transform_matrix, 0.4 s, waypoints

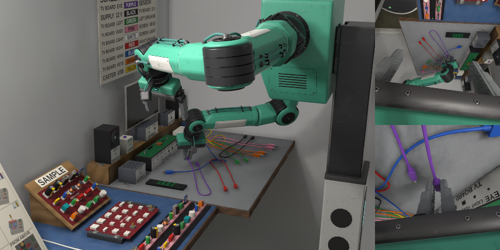R 520 -237 46, 29 -41 -87, 81 59 0, 11. L 377 308 389, 3 -51 -86, 99 -11 9, 110. Base. Camera -227 1705 803, 34 -89 -29, -93 -36 1
right matrix: -0.511 0.809 0.291 0.520 0.700 0.588 -0.406 -0.237 -0.499 -0.004 -0.866 0.046; gripper: 0.011
left matrix: 0.137 0.990 0.026 0.377 0.853 -0.105 -0.510 0.308 -0.503 0.092 -0.860 0.389; gripper: 0.110
base: 0.000 0.000 0.000

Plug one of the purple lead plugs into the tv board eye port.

right matrix: -0.779 0.447 0.439 0.525 0.386 0.895 -0.224 -0.233 -0.493 -0.005 -0.870 0.089; gripper: 0.000
left matrix: 0.137 0.990 0.026 0.377 0.854 -0.105 -0.510 0.307 -0.502 0.092 -0.860 0.389
